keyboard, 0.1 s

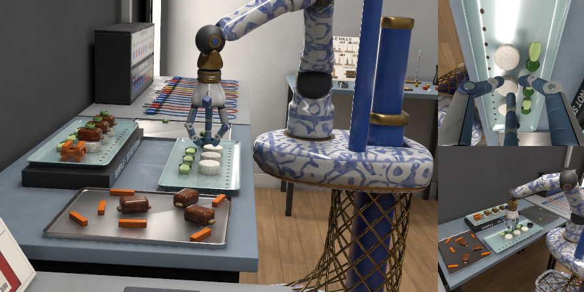R -13 368 1448, 1 100 0, -85 1 53, 29, tips 0 -23 146, 20 12 146, -19 11 146. Base. Camera 450, 1 26 97, 100 -5 0

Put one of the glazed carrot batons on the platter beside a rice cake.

> s1 x3 thumb 0 5 -2 index -5 -3 -2 middle 5 -2 -2
